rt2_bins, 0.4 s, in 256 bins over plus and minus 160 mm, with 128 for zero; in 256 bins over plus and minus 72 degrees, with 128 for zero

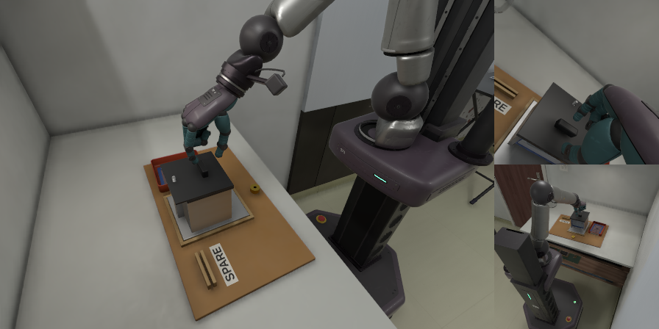R 510 -86 918, 3 -1 -100, 100 -3 3, 21, tips 15 22 125, 15 72 126, 6 43 74, -10 40 66, -22 39 59. Camera 658 313 1240, -40 -66 -63, -87 50 3

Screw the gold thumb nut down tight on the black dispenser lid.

0 74 130 128 128 130 152 200 128 128 128 128 128 128 128 128 128 128 128 128 128 128 128
